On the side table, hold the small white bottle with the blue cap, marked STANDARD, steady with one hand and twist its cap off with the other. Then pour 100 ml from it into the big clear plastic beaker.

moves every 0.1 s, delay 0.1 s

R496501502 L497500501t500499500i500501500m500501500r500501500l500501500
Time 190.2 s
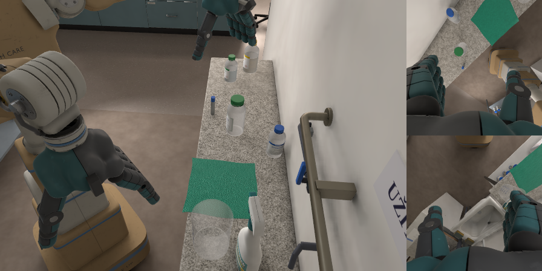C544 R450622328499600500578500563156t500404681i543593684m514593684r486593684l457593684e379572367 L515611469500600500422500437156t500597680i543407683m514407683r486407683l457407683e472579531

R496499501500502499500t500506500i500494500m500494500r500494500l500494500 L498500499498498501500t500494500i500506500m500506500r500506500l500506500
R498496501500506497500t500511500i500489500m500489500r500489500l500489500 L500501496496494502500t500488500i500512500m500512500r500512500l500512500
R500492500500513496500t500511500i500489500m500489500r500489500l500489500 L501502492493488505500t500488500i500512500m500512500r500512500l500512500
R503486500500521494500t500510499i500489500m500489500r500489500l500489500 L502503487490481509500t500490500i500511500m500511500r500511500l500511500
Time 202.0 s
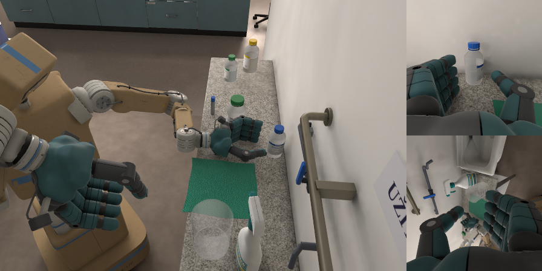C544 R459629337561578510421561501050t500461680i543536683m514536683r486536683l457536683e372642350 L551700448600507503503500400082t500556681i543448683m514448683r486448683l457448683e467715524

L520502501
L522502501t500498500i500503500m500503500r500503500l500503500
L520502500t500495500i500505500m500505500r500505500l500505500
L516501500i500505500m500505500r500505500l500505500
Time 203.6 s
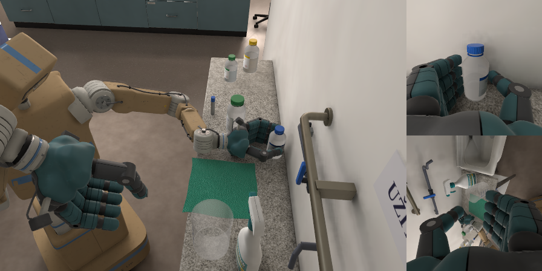C544 R459629337561578510421561501050t500461680i543536683m514536683r486536683l457536683e372642350 L566702449600507503503500400059t500546681i543461684m514461684r486461684l457461684e469714521

Lt500499500
L499500500
Lt500499500
hold
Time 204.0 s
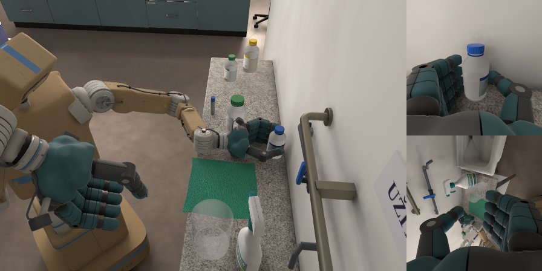C544 R459629337561578510421561501050t500461680i543536683m514536683r486536683l457536683e372642350 L566702449600507503503500400060t500547680i543462684m514462684r486462684l457462684e469714521

L499499500t500490499i500505499m500505499r500505499l500505499
L498497500t500480496i500509498m500509498r500509498l500509498
L497493500t500472493i500512497m500512497r500512497l500512497
L493487497500501499500
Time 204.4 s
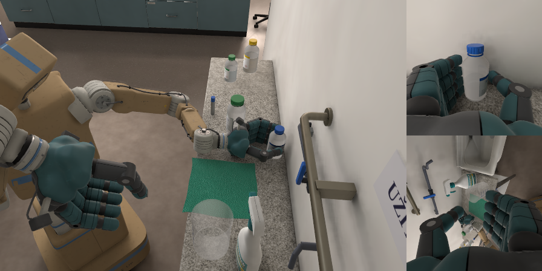C544 R459629337561578510421561501050t500461680i543536683m514536683r486536683l457536683e372642350 L566701449600507503503500400057t500545680i543463684m514463684r486463684l457463684e469714521

L489482492501502498500t500473493i500513497m500513497r500513497l500513497
L482478485502503497500
L476477478502505497500
L471476471502507496500
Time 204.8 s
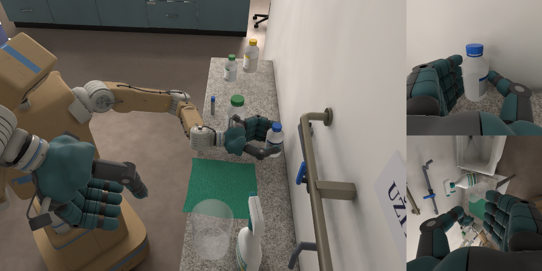C544 R459629337561578510421561501050t500461680i543536683m514536683r486536683l457536683e372642350 L562695445600505501501502400055t500544680i543463683m514463683r486463683l457463683e471712521

L468477468503508495500
L467478467503508494500
L467478467503508494500
L468478466503508494500
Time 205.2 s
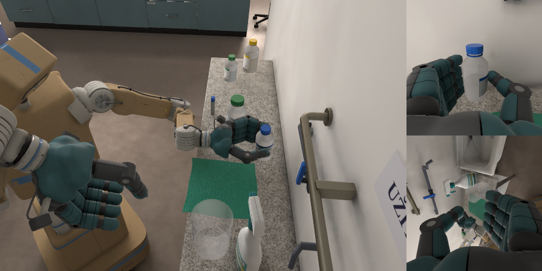C544 R459629337561579510421561501050t500461680i543536683m514536683r486536683l457536683e372642350 L549685432599499490490506401055t500544680i543463683m514463683r486463683l457463683e470718513

L468477465502509494500
L468477465502509494500
L468477465503509494500
L468478465503509494500
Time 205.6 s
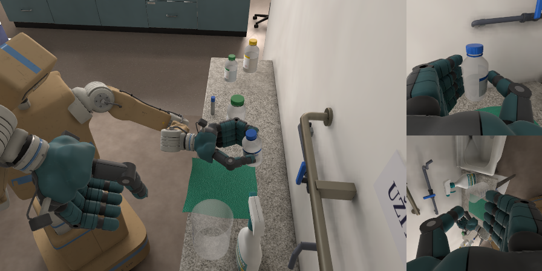C544 R459629337561579510421561501050t500461680i543536683m514536683r486536683l457536683e372642350 L536675416597491478479512403055t500544680i543463683m514463683r486463683l457463683e467729498

L468478465502509494500
L469479465502509494500
L469480464502509494500
L469481463502509494500
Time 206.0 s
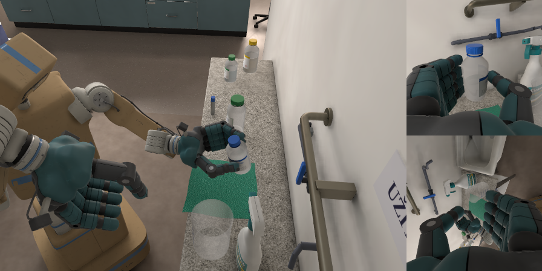C544 R459629337561579510421561501050t500461680i543536683m514536683r486536683l457536683e372642350 L522666401593485465468518407055t500544680i543463683m514463683r486463683l457463683e461738478

L469481463502509494500
L470482462503509494500
L470484461503509494500
L470487460503510493500
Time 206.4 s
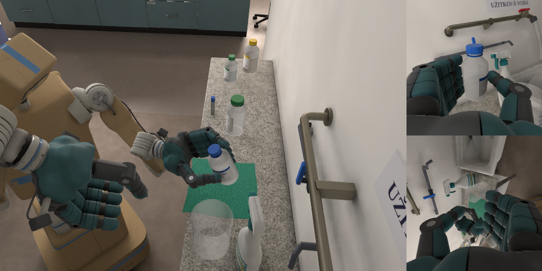C544 R459629337561579510421561501050t500461680i543536683m514536683r486536683l457536683e372642350 L510658384586479454459525412055t500544680i543463683m514463683r486463683l457463683e450743457

L470490460503510493500
L472494459503510494500
L473498457503510494500
L475503456503509494500
